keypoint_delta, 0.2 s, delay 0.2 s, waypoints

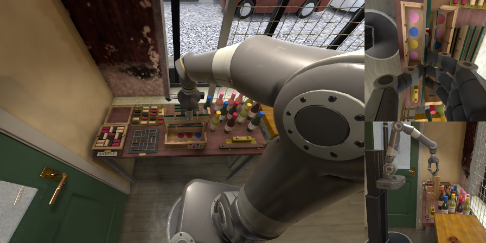R 34 530 444, 4 99 10, -3 -10 99, 0, tips 0 -12 175, 30 9 177, 0 9 177, -30 8 177. Base. Camera 1664, 0 80 60, 100 0 0

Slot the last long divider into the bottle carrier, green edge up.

R501578501499500499499500499t500532480i500484492m500484492r500484492 B500500500
